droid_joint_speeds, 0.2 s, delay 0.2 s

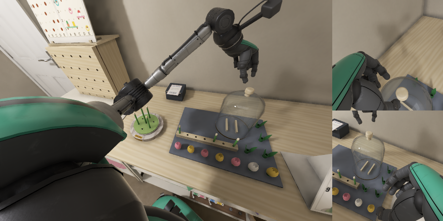R joints 68 76 -41 126 -79 67 -149, 421 -161 284, -18 38 -91, 91 42 0, 30, tips 15 24 125, 21 69 126, 4 70 125, -12 70 122, -28 72 109. L joints 71 35 -37 96 64 -82 41, 588 96 285, -7 -42 -91, -99 17 -1, 25, tips 15 -19 124, 16 -75 126, 6 -43 74, -10 -40 66, -22 -39 60. Torso joints 228. Base. Head 42 38. Camera 126 58 502, 49 53 -69, 66 -74 -10

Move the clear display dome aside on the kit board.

[0.00, 0.01, 0.00, 0.00, 0.00, 0.00, 0.00, 0.69, 0.000, 0.000, 0.000, 0.000, 0.000, 0.000, 0.000, 0.000, 0.000, 0.000, 0.000, 0.000, 0.000, 0.000, 0.000, -0.19, 0.00, -0.07, 0.10, -0.14, 0.16, 0.06, 0.74, 0.000, 0.000, 0.000, 0.000, 0.000, 0.000, 0.000, 0.000, 0.000, 0.000, 0.000, 0.000, 0.000, 0.000, 0.000, 0.000, 0.000, 0.000, 0.00, 0.00, 0.00]
